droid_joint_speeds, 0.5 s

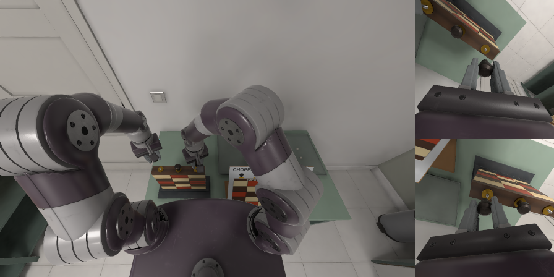R joints -43 19 17 111 0 33 17, 318 53 330, 0 -1 -100, -44 90 -1, 28. L joints 8 -7 25 123 0 38 18, 315 231 389, 0 0 -100, -44 90 0, 27. Torso joints 904. Base. Head 0 54. Camera 13 7 950, 58 0 -81, 0 -100 0

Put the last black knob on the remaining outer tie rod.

[-0.02, 0.02, -0.01, -0.02, -0.01, 0.01, 0.03, 1.00, 0.04, 0.00, 0.00, 0.00, 0.01, 0.00, -0.05, 1.00, 0.000, 0.000, 0.006, 0.000, 0.00, 0.00]
